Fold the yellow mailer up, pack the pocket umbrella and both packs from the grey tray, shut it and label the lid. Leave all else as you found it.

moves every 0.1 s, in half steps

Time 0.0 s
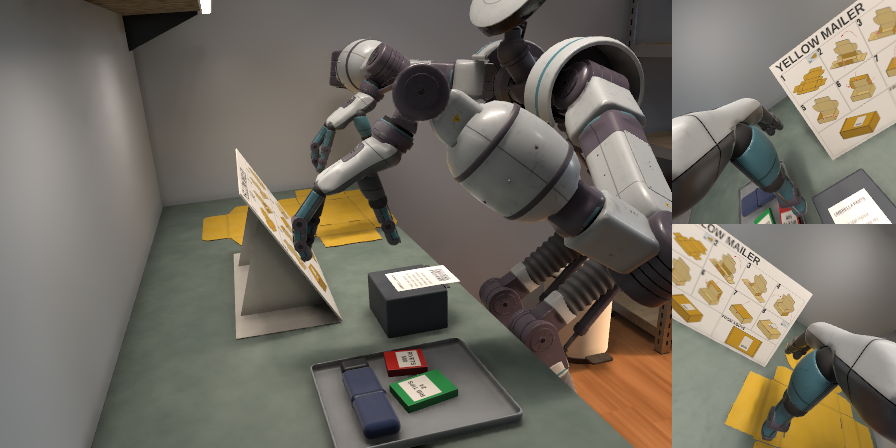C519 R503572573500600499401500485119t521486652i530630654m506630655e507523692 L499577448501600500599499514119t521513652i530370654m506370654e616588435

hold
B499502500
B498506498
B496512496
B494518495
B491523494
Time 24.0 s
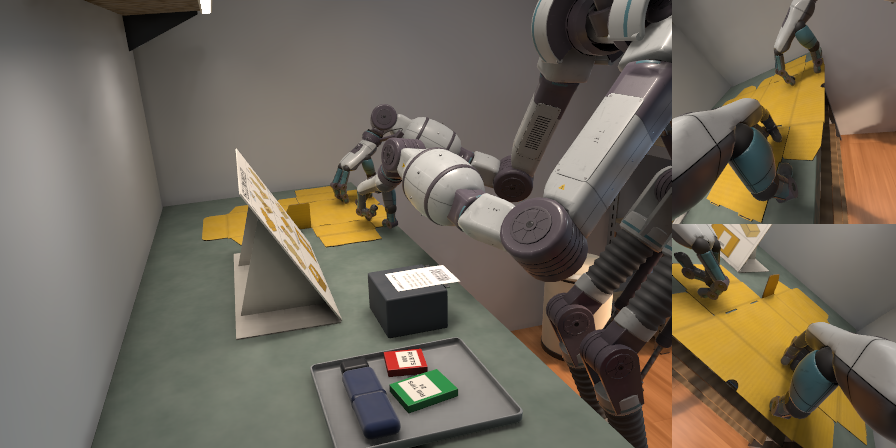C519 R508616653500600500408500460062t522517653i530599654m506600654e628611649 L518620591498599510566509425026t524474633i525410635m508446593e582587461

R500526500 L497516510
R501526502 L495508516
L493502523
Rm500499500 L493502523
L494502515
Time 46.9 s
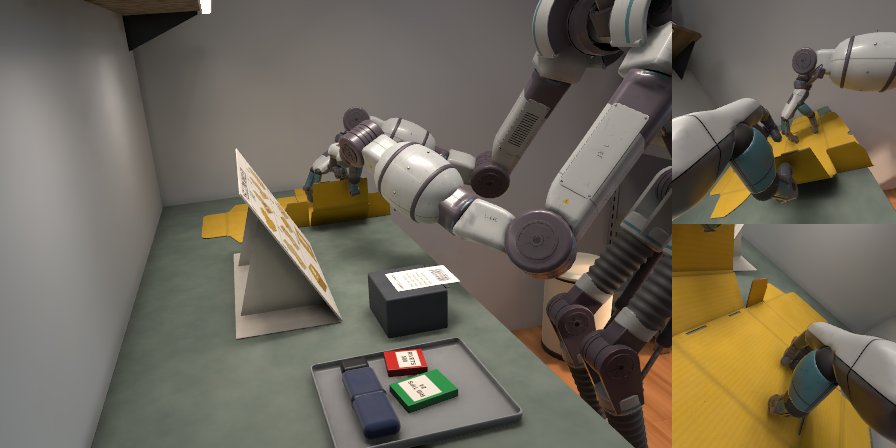C519 R486616650500600501408500460060t524519654i530598654m506600655e609606647 L499590600491589545537545419026t524474633i525410635m508446593e583593476

Rt498499500 L496476602482524506500e415438561
Rt498499500 L493490602480520503500
Rt497498500 L489500590481516502500
Ri501503500 L489504554488508501500
Rm500501500 L493504521
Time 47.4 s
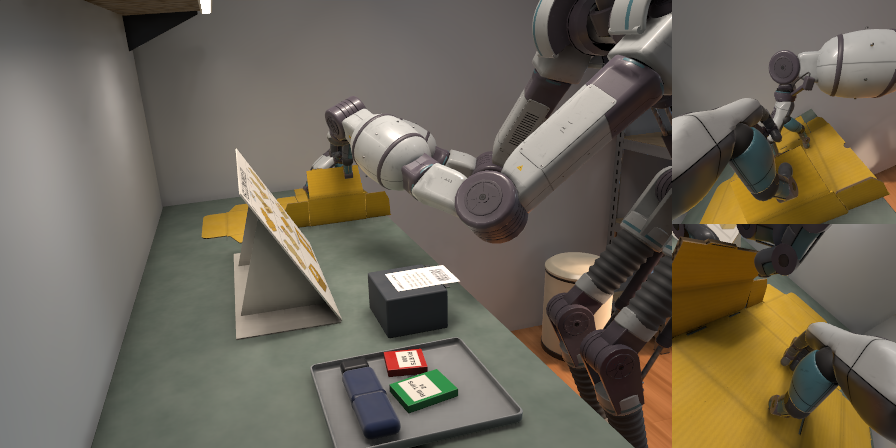C519 R487616650499600500408499461059t524518653i530598655m506599655e610606647 L498587621494594532522533408026t524474633i525410635m508446593e567581492

Rt496497500i501504500
L497502500500500500500
Rt495497500
Rt495496500i501504500
Lt500501500
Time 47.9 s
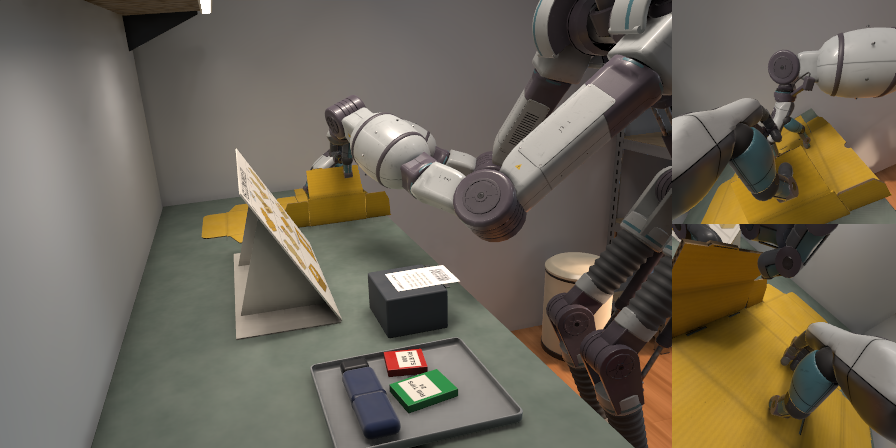C519 R487616649500600500408500461060t523518653i530598655m506599655e610606647 L498587621493594532522533408026t525474633i525410635m508446593e567580492

R500518500i501504500 L497498502
R500486500t494495501 L497470502
R498450501500496500500m499500500 L500442500498500501500t500502500i500498500
R491428507500486503500t499499500i500501500 L515448491489498509500t499506505i498495505
R486434508500476500500t503503500i499498500m500500499 L535482480479498516500t500511512i498495508
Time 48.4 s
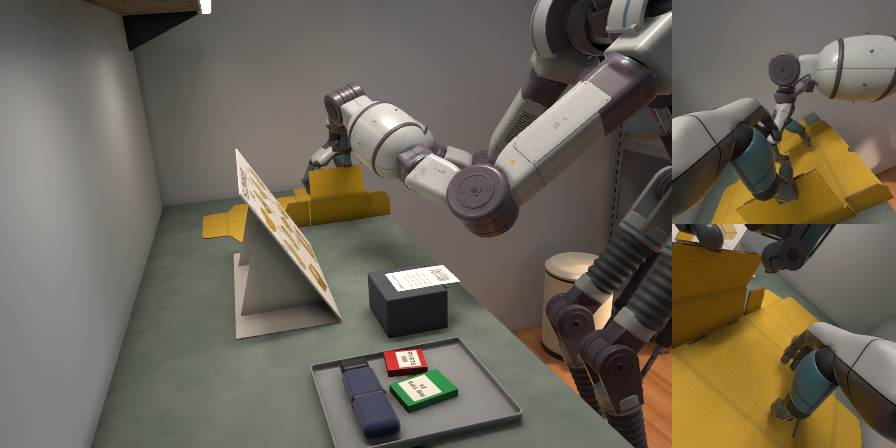C519 R486611650500600500409500459067t517513654i531602655m505599655e607604649 L498580621492595531522532408028t524476633i525409635m508446593e564577492

R483454508500468500500m501500500 L546504474473498521500t495507511i497493510
R485468507500470500500t503502500i499498500e462470522 L546508474470498521500t498503506i499496506
R492486506499480498500 L547510476469498522500t496498501
Ri500499500 L546510477469498522500t499498500
L539506482469498522500t501500500
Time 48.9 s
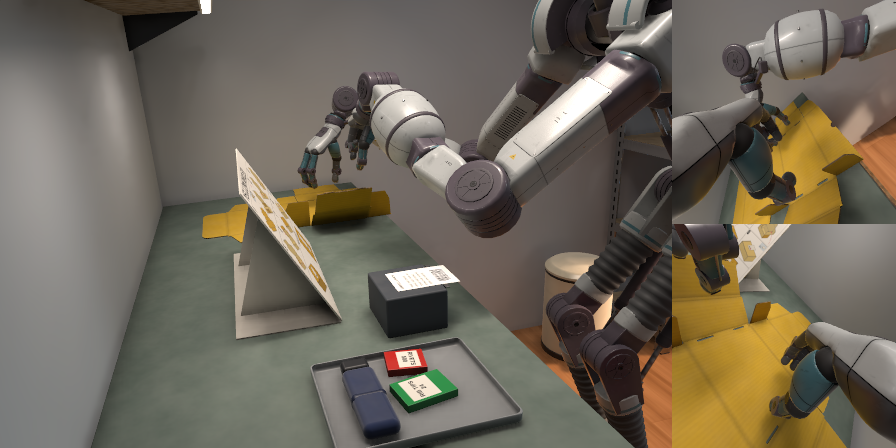C519 R483602651500600500419500441063t521517654i529600655m506599654e599597655 L508581613474596508520513403039t520483645i522401646m508446593e562574486

L529504488472498519500
L515504493481500512500
hold
R499502498
L500500500500500500500
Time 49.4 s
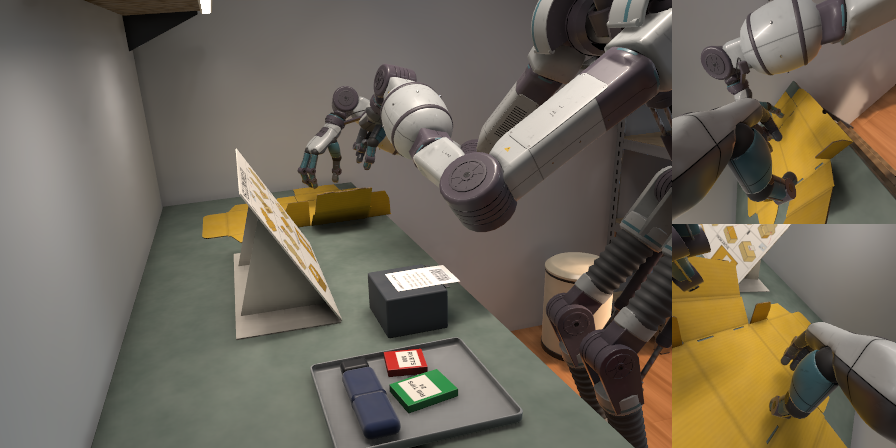C519 R483602651500600500419500441062t521517654i530599655m506599654e599597654 L512581610463593493520500402040t522483645i522401646m508446593e560571486

L501500502
hold
Li500499502
Lt501507505i501491506m499499514
Lt503517507i503481508m498482541
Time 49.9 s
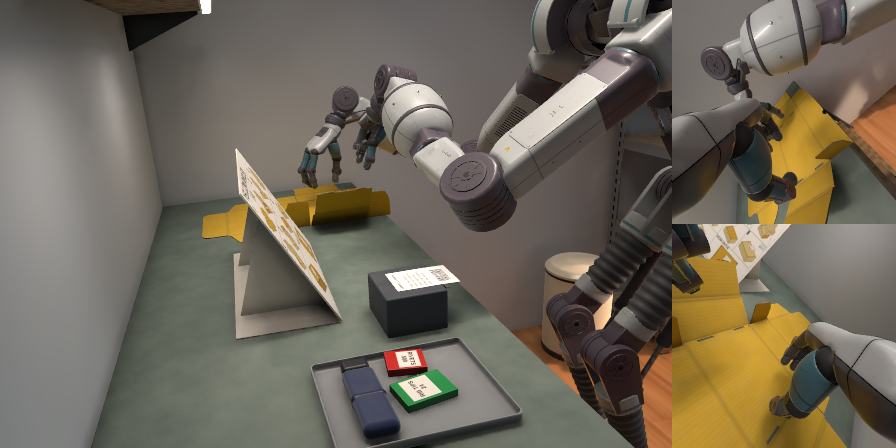C519 R483602651500600500419500441062t521517654i530599655m506599654e599597654 L512581610463593493520500402041t522484645i522399648m508446594e560571486

Lt498524506i505479505m498455555
Lt498522502i507484502m498430543
Lt499513500m499451520
Lt500506499i503494499m500472502
Lm500487499
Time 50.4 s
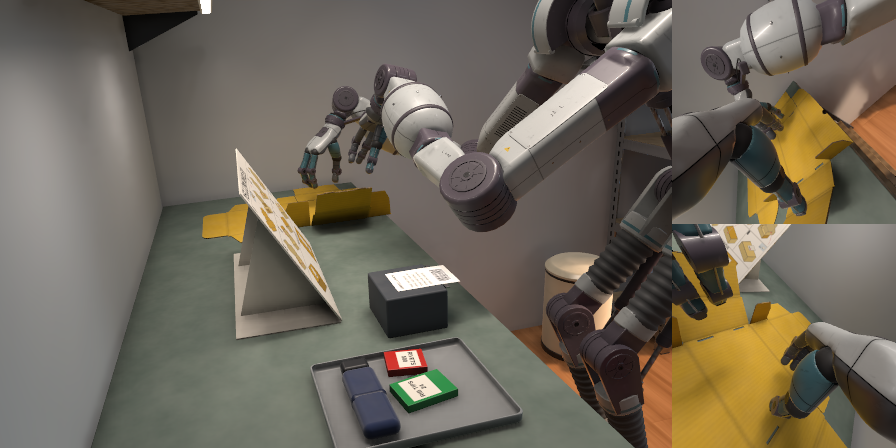C519 R483602651500600500419500441062t521517654i530599655m506599654e599597654 L512581610463593493520500402118t522513652i530372654m506379655e560571486

Li500498499
Rt500499500i500501501m500499500
Rt500492501i498509502m500488496
Rt500482501i495519501m501465475
Rt500475499i493521499m502459451
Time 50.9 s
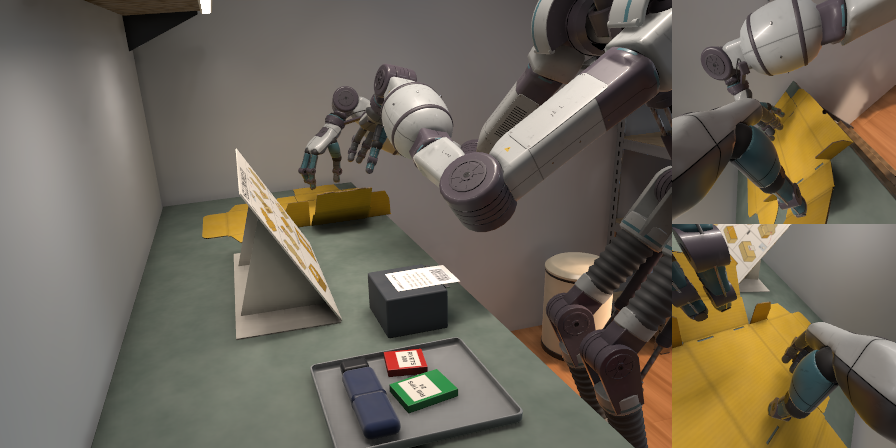C519 R483602651500600500419500441068t521508655i527610657m507582647e599597654 L512581610463593493520500402119t521514652i530371653m506370655e560571486

Rt500478497i494520496m501474453
Ri497511497m501490470
Rm501498487
Rm501499492
hold
